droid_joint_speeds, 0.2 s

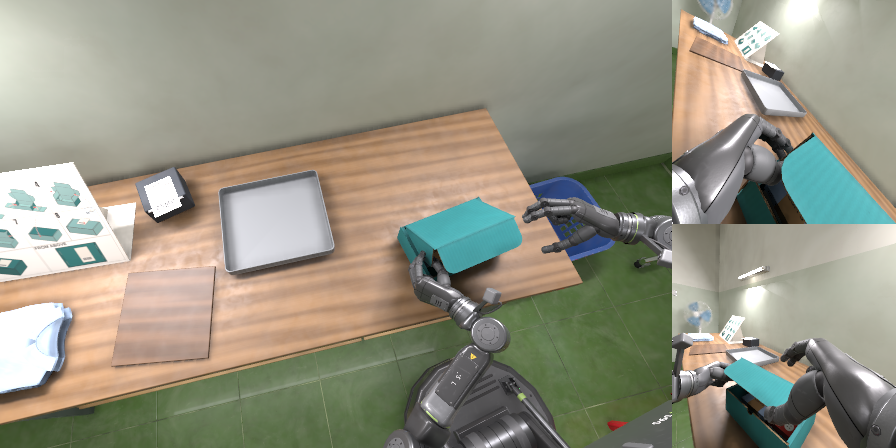R joints 98 70 -111 127 -43 -8 157, 439 -106 212, 19 74 -64, 78 28 56, 73, tips 15 2 124, 23 90 126, 7 91 126, -10 41 66, -21 39 59. L joints 24 23 -51 119 -37 -83 142, 510 108 105, 85 -38 -36, -41 -91 0, 1, tips 15 -38 124, 24 -55 125, 7 -54 124, -10 -43 56, -22 -42 51. Torso joints 259. Base. Camera 318 406 910, 41 -15 -90, -39 -92 -3

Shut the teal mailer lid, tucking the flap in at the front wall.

[0.66, -0.20, -0.62, 0.05, 0.72, -0.20, -0.50, 0.24, 0.000, 0.000, 0.000, 0.000, 0.000, 0.000, 0.000, 0.000, 0.000, 0.000, 0.000, 0.000, 0.000, 0.000, 0.000, 0.01, 0.00, 0.00, 0.01, 0.00, -0.01, -0.01, 1.00, 0.000, 0.000, 0.000, 0.000, 0.000, 0.000, 0.000, 0.000, 0.000, 0.000, 0.000, 0.000, 0.000, 0.000, 0.000, -0.004, 0.000, 0.000, 0.00]
